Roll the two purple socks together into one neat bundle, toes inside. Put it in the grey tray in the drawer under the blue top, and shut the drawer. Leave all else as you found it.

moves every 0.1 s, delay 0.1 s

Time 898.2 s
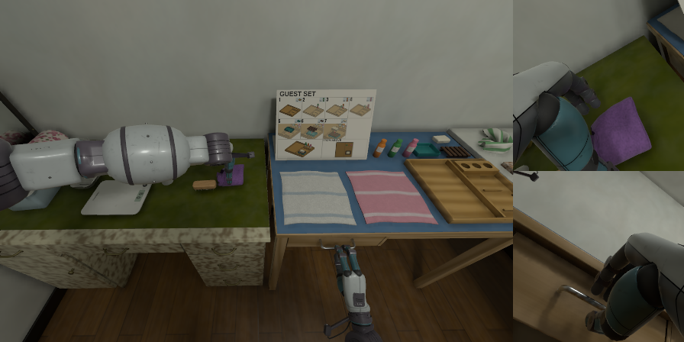C546 R573680323499523597500403523026t522534653i530581655m506581655e633625198 L472646396499600507514507401094t521499653i530385655m505385654e377564310 E500546

R501499512 L501504508499501499500
R500500510 L502504507499502499500
R500500508t500504500i500496500m500496500 L501504507e504498503
R499500504t500506500i500494500m500494500 L502504507499502500500
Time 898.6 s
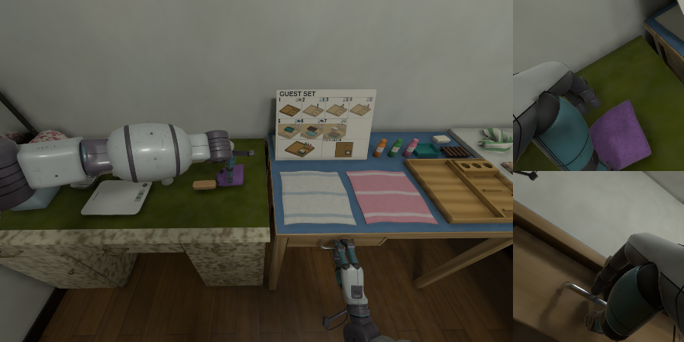C546 R573680328499522597500403522026t522535653i530581655m506581655e632626200 L473647399499600505513505401094t521499653i530385655m505385654e379564311 E500546

Rt500506500i500494500 L502503506
R500500500t500505500i500494500m500494500
Rt500505500i500494500m500494500
Rt500505500i500494500m500494500
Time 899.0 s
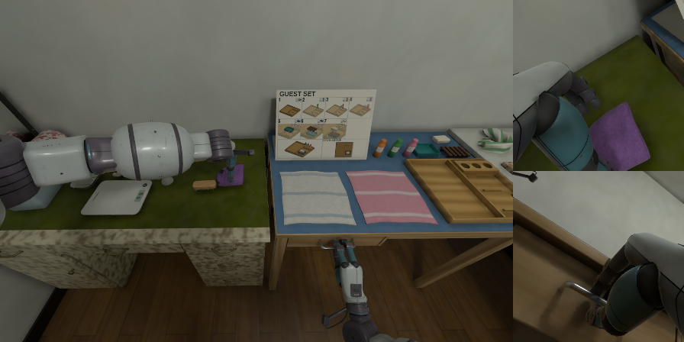C546 R573680329499523597500403523012t522541653i530573655m506574655e631627201 L473649400499600504511504401094t521499653i530385655m505385654e380564312 E500546

Rt500505500i500493500m500494500
Rt500505500i500494500m500494500
Rt500505499
Rt500501499m500499499
